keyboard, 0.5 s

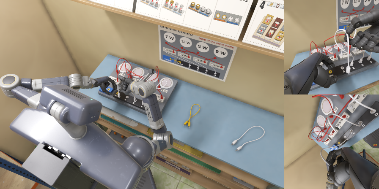R -218 939 728, -84 -7 54, 5 98 20, 0, tips 18 38 107, 21 51 108, 6 45 63, -10 43 56, -22 42 51. L -277 1057 730, 44 87 -23, -45 0 -89, 26, tips 15 -26 124, 24 -68 125, 6 -67 125, -10 -40 66, -21 -39 60. Base. Camera 1202, -8 83 55, 100 9 0

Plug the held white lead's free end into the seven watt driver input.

R> d2 L> d3 r3 s4 k1 j1 x1 thumb 0 -1 0 index 0 1 0
